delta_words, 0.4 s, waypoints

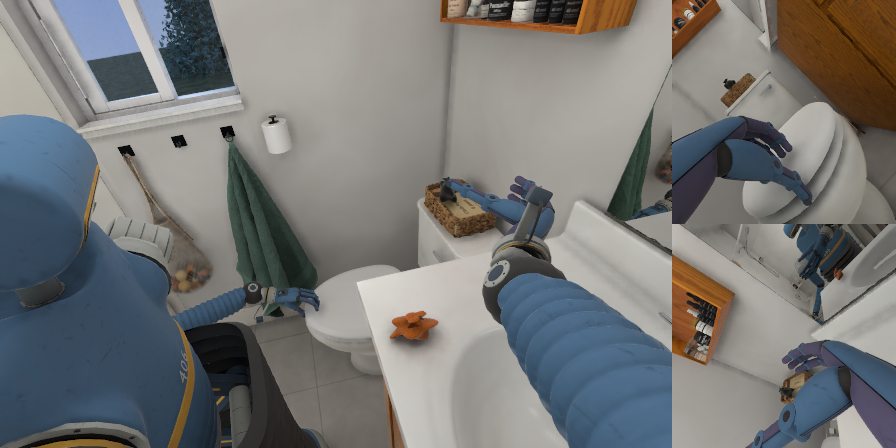R 218 290 465, -24 -9 97, 92 29 26, 116, tips 15 -27 139, 23 111 142, 6 111 142, -11 111 137. L -249 1002 812, 54 84 1, -84 54 -1, 57, tips 15 -8 144, 23 -80 142, 6 -80 142, -10 -81 137. Camera 1436, -8 58 81, 99 14 0

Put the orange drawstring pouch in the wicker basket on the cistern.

R near 2 tipaway 0 L left 20 up 39 near 7 tipaway 0 open 18t500512498i500492500m500492500r500492500
